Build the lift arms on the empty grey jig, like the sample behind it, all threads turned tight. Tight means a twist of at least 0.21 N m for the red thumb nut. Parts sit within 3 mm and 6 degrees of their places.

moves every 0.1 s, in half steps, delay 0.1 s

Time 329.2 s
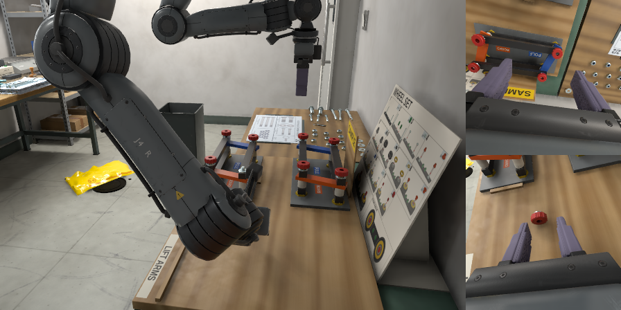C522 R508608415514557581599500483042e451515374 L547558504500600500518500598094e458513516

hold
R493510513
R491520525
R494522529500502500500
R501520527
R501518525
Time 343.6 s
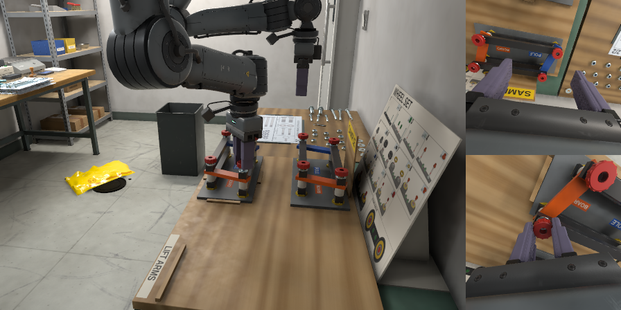C522 R506595459500600499463501593028e469517383 L547558504500600500518500598094e458513516

R500502500500606498500e474502499
R500502500502606500500
R500502500502606500500
R500502500500606498500
R500502500500606498500
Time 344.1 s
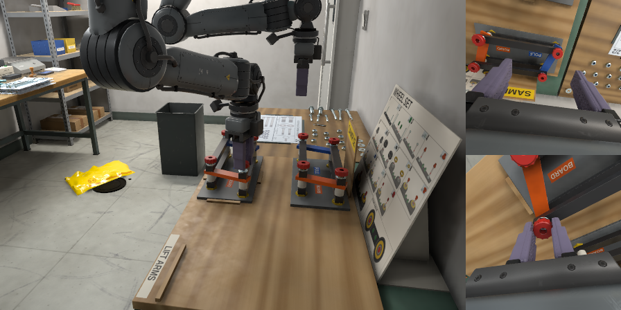C522 R505595459500600500558501582028e460517384 L547558504500600500518500598094e458513516

R500502500500606500500
R500502500500606500500
R500502500500606498500e485500513
R500502500500602498511
R500502500500576500500
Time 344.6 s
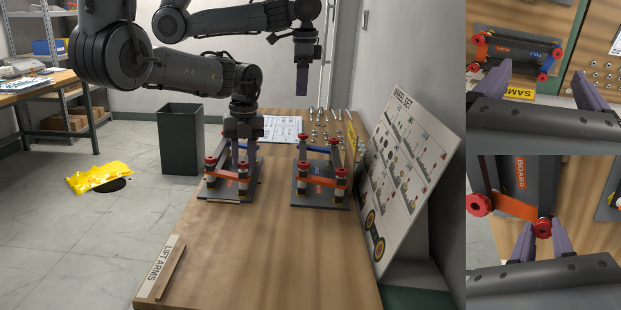C522 R505595459500600500600500497028e455517388 L547558504500600500518500598094e458513516

R500502500500540500500
R500502500500488498500
R500500500500442498500
R502500500500414500500
R502500502500402500500
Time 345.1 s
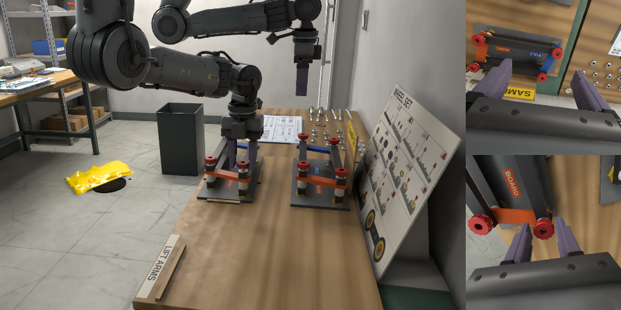C522 R505595459500600500598500482039e454517388 L547558504500600500518500598094e458513516

R500500500500396500500
R498500498500396502500
R500498500500398502500e525500486
R502498502500398500500
R502500500500396500500
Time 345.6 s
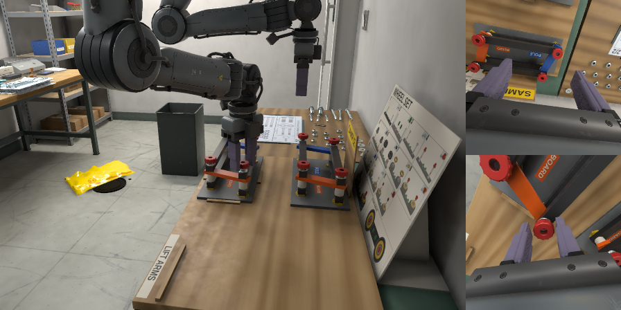C522 R505595459500600499570500571039e460517384 L547558504500600500518500598094e458513516

R498502500500396502500
R500500500500398502500
R500500500500398502500
R500500500500396502500e541496500
R500500500500396502500
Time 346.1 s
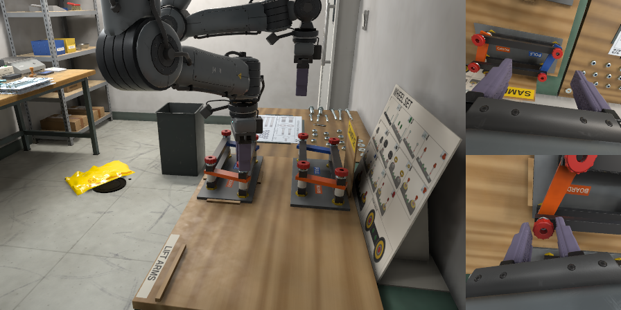C522 R505595459500600499479501598039e468517382 L547558504500600500518500598094e458513516

R502500500500398500500
R500500502500398500500
R500500502500396502500e564486504
R500500502500396502500
R500500500500398502500
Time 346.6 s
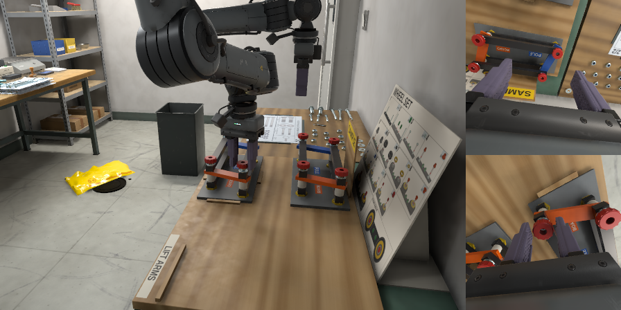C522 R505595459501600500407501536039e483514382 L547558504500600500518500598094e458513516

R498500498500398502500
R500500500500396500500
R502500500500398500500
R500500500500398502500
R500500502500396502500
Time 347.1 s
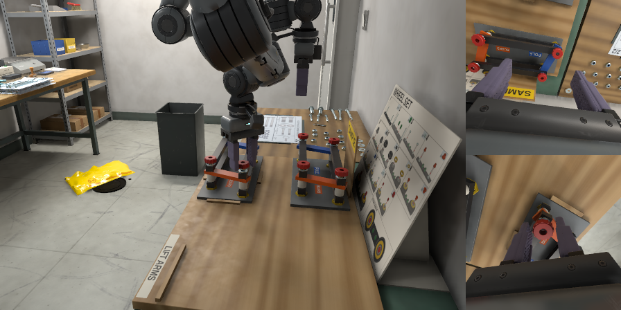C522 R505595459501600500419501442039e501507384 L547558504500600500518500598094e458513516

R500500500500396500500
R500500500500398500500
R500500500500396500500
R500498502500396500500
R500498500500396502500
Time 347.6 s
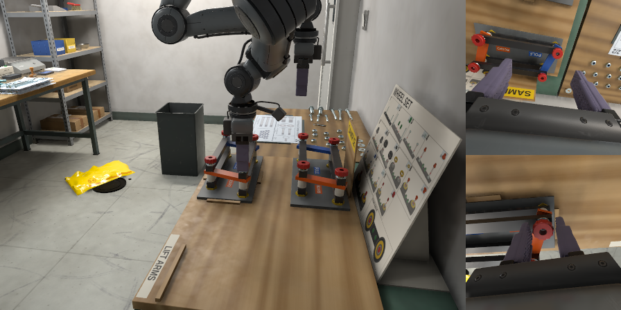C522 R505595459500600500504500400039e515498389 L547558504500600500518500598094e458513516

R500500500500402502482
R500500500500428500500
R500500500500456500500
R500500500500480500500
hold
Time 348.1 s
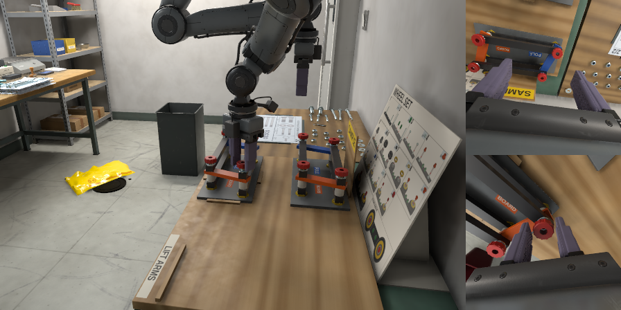C522 R505595459500600500572500430034e524490395 L547558504500600500518500598094e458513516

hold
hold
hold
R500500500500534500490
R500500500500568500500e481522482
R500500500500588500500
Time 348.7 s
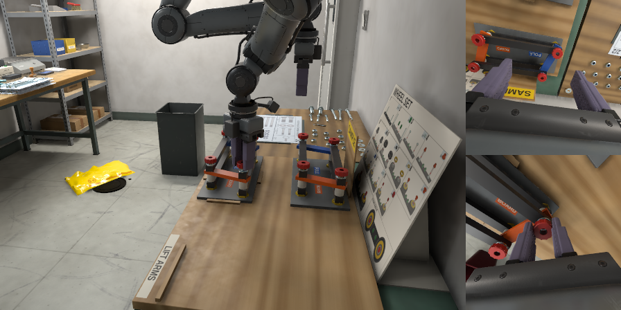C522 R505595459500600500560500420029e523491394 L547558504500600500518500598094e458513516

R500500500500598500500
R500500500500604500500
R500500500500604500500
R500500500500604500500
R500500500500604500500
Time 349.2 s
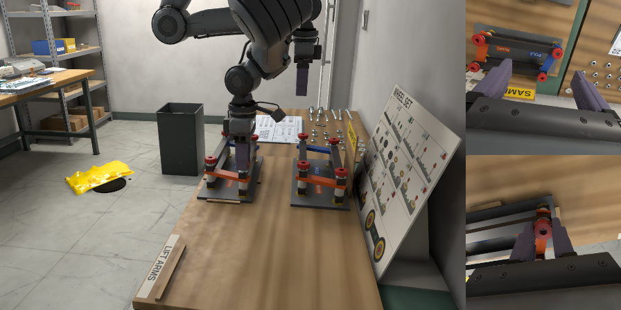C522 R505595459500600500471500404029e513501388 L547558504500600500518500598094e458513516

R500500500500604500500
R500500500500604500500
R500500500500604500500
R500500500500604500500
R500500500500604500500
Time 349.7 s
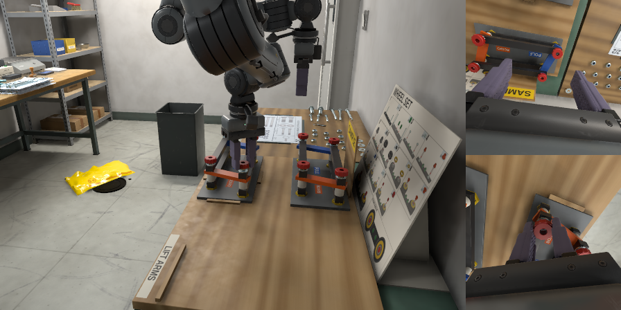C522 R505595459500600500404500472029e497509383 L547558504500600500518500598094e458513516

R500500500500604498500
R500500500500604500500
R500500500500604500500
R500500500500602500500e447510500
R500500500500602500500
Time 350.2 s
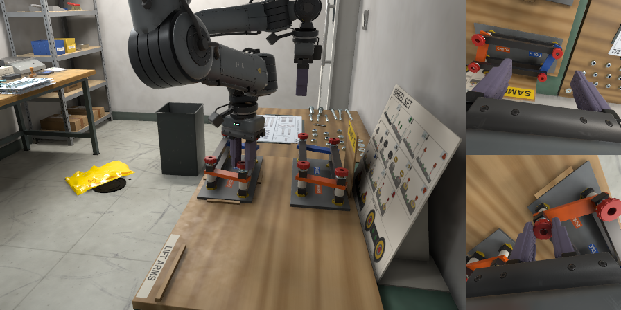C522 R505595459500600500425500566029e478515383 L547558504500600500518500598094e458513516

R500500500500604500500
R500500500498604500500
R500500500500602500500
R500500500500602500500
R500500500500602498500
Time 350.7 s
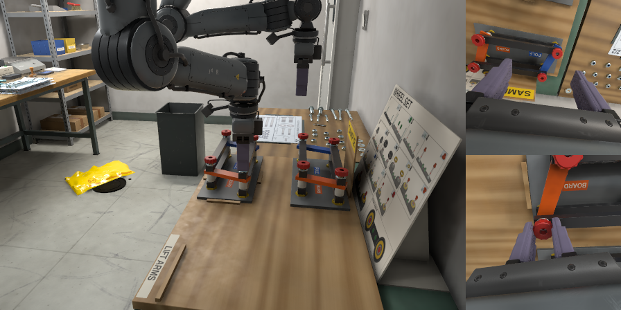C522 R505595459500600500523500597029e463517383 L547558504500600500518500598094e458513516

R500500500500604500500
R500500500500604500500
R500500500498604500500
R500500500498602500500e488500510
R500500500500602500500
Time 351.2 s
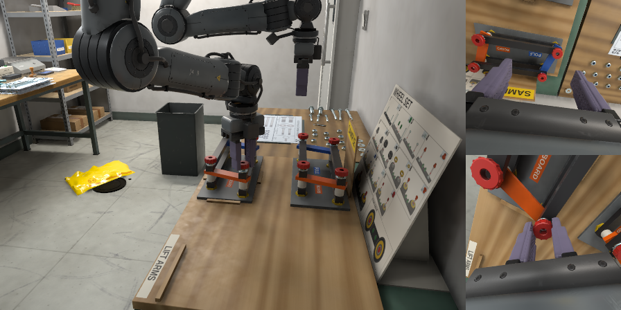C522 R505595459500600500594500534029e457517386 L547558504500600500518500598094e458513516

R500500500500604500500
R500500500500598500511
R500500500500572500500
R500500500500538500500
R500500500500486500500
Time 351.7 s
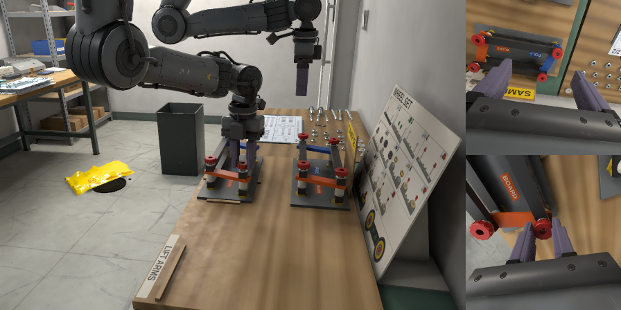C522 R505595459500600500593500463031e453517390 L547558504500600500518500598094e458513516

R500500500500440500500
R502500500498414500500
R500500500500402500500
R500500500500396500500
R498500500500396500500e524500480
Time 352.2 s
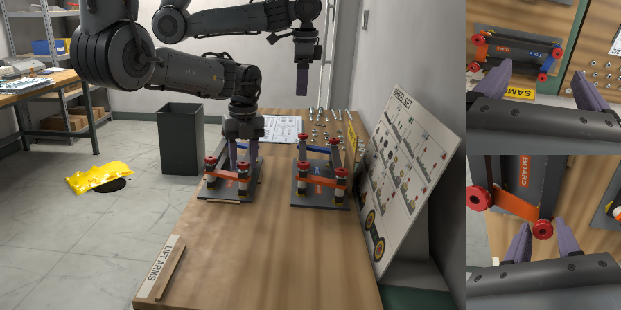C522 R505595459500600500596500528040e456517387 L547558504500600500518500598094e458513516

R500498500500396502500
R502500500500398502500
R500500500500398502500
R498500500500398502500
R500500500500398500500
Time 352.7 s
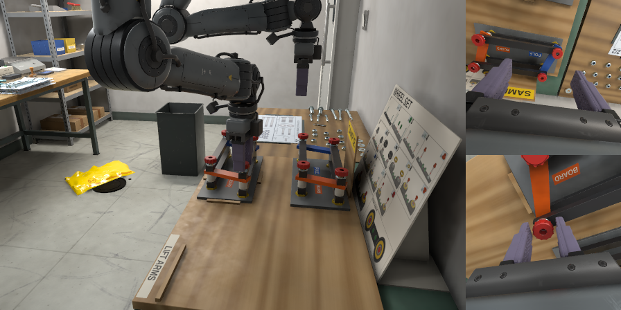C522 R505595459500600499529501596040e463517383 L547558504500600500518500598094e458513516

R500500500502396500500e539498497
R502500500500398502500
R502500500500398502500
R500500502500398502500
R500500500500398500500e560488503
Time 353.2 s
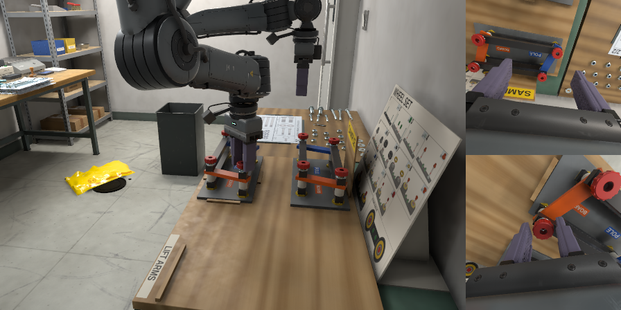C522 R505595459500600500436500577040e473516382 L547558504500600500518500598094e458513516

R500500502500398500500
R502500500500398502500
R500500500500398502500
R500500500500398500500
R500500500500398500500
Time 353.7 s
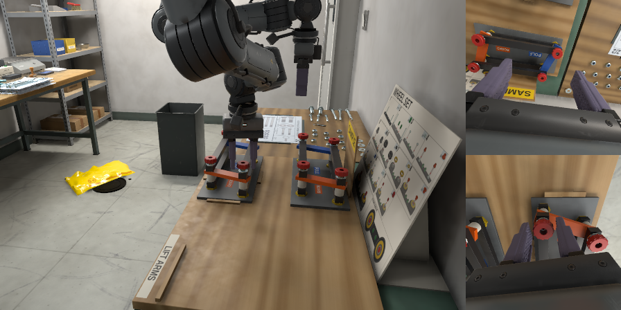C522 R505595459500600500401500489040e491512383 L547558504500600500518500598094e458513516

R500500500500398502500
R500500500500398502500
R500500500500396500500
R500500500500396500500
R500498502500398500500
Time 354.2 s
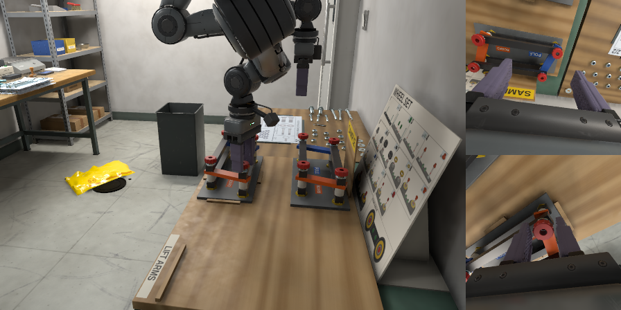C522 R505595459500600500454500411040e507504385 L547558504500600500518500598094e458513516

R500498502500398500500e552462526
R500500500500396500500
R500500500500396502500
R500500500500402502481
R500500500500428500500
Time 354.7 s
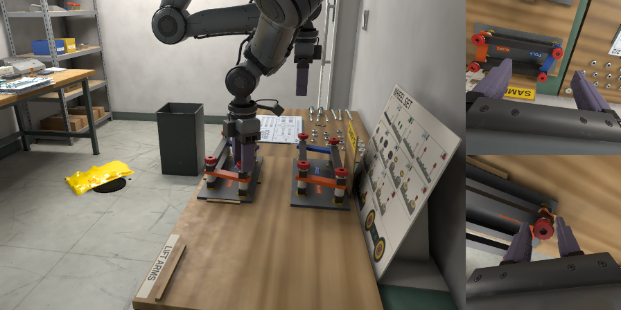C522 R505595459500600500548500412040e521494392 L547558504500600500518500598094e458513516

R500500500500458500500
R498500500500480500500
hold
hold
hold
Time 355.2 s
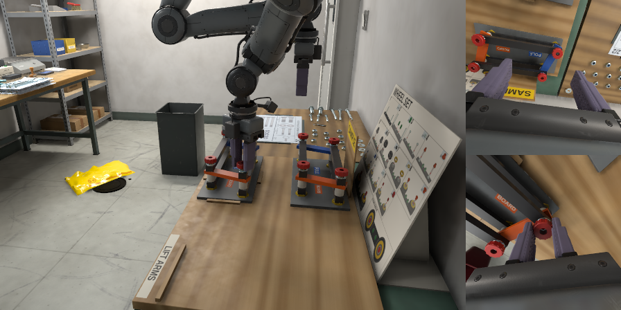C522 R505595459500600500571500430029e525490396 L547558504500600500518500598094e458513516

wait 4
R502500502
hold
hold
R500500502500534500500
R500500502500568500500
R500500502500588498500
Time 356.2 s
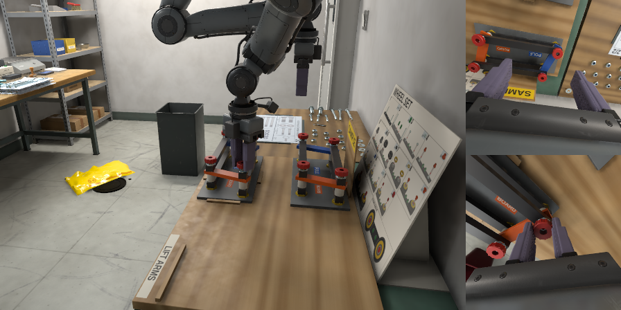C522 R505595459500600499564500423029e524491395 L547558504500600500518500598094e458513516

R500500502500600498500
R502500502502604500500
R502500500502604500500
R502500502500602498500
R500500502500602498500
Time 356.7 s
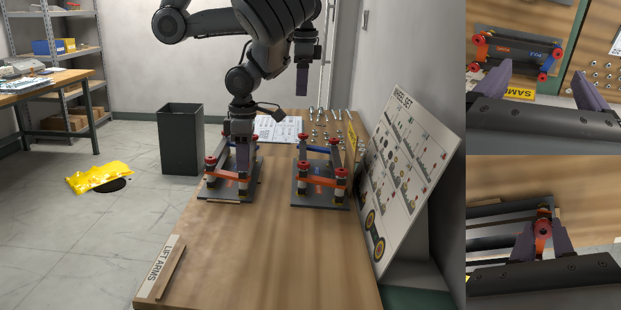C522 R505595459500600500477500403029e513501388 L547558504500600500518500598094e458513516

R500500500500604500500
R502498500502604500500e448528486
R500498502500604500500
R500498502500602500500
R500498502500602498500
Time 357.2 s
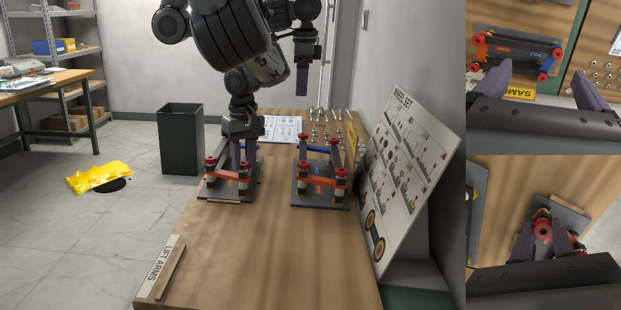C522 R505595459500600500406500465029e498509384 L547558504500600500518500598094e458513516

R500498500500604498500
R500498500500604500500
R500498500500602500500
R500498502500602500500
R500498502500602500500
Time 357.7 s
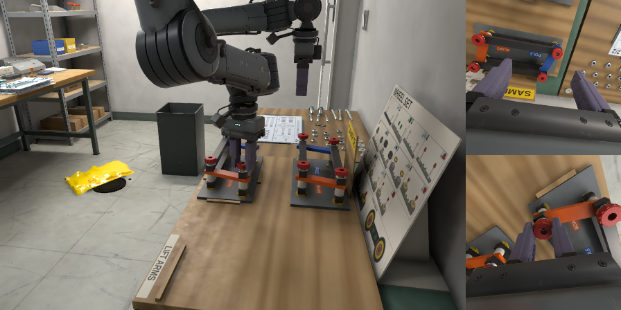C522 R505596459500600499425500567029e476516383 L547558504500600500518500598094e458513516

R500498502500602498500
R500498502500602498500
R500500502502602500500
R500500502502602500500e471502501
R500498502500602498500
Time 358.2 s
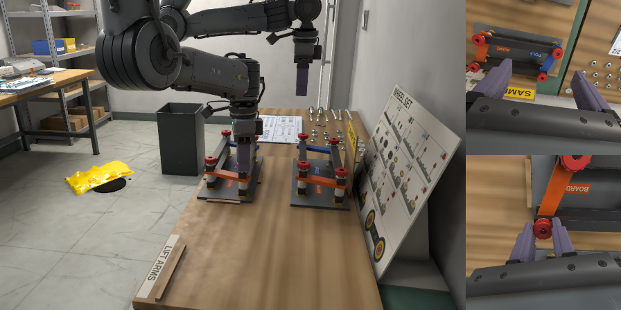C522 R505596459500600500504500600029e465517383 L547558504500600500518500598094e458513516

R500498502500604498500
R500500502500604498500
R500500502500602500500
R500498502500602500500
R500498502500602498500
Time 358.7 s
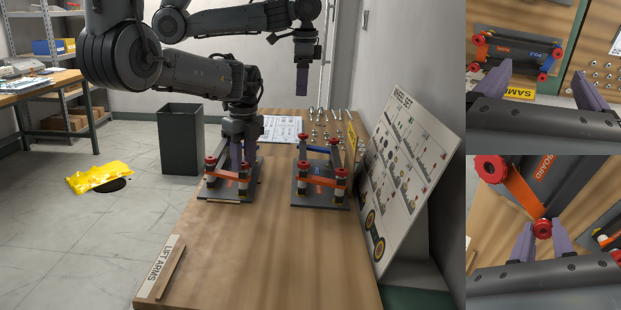C522 R505596459500600499586500551029e459517385 L547558504500600500518500598094e458513516

R500500502500602498500
R502500502502598500510
R502498502502572500500
R500498502500536498500
R501498504500486498500
